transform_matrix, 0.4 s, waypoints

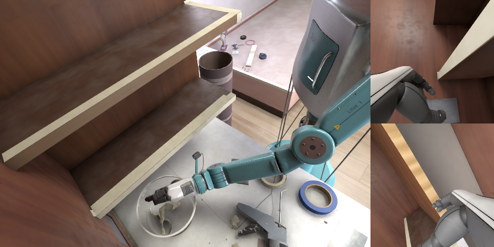R 440 -126 756, 10 95 -28, 100 -9 3, 96, tips 15 -12 123, 21 106 124, 4 106 125. L 713 413 166, 91 1 -41, -30 -65 -69, 23, tips 15 -21 124, 15 -74 125, 6 -44 74. Camera 502 651 777, 14 -65 -75, -99 -3 -16
right matrix: -0.007 0.995 0.098 0.440 0.287 -0.092 0.954 -0.126 0.958 0.034 -0.285 0.756; gripper: 0.096; thumb: 0.015 -0.012 0.123; index: 0.021 0.106 0.124; middle: 0.004 0.106 0.125
left matrix: 0.278 -0.302 0.912 0.713 -0.757 -0.653 0.015 0.413 0.591 -0.695 -0.410 0.166; gripper: 0.023; thumb: 0.015 -0.021 0.124; index: 0.015 -0.074 0.125; middle: 0.006 -0.044 0.074

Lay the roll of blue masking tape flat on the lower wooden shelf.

left gripper: 0.095; thumb: 0.015 0.012 0.123; index: 0.020 -0.103 0.125; middle: 0.004 -0.099 0.125
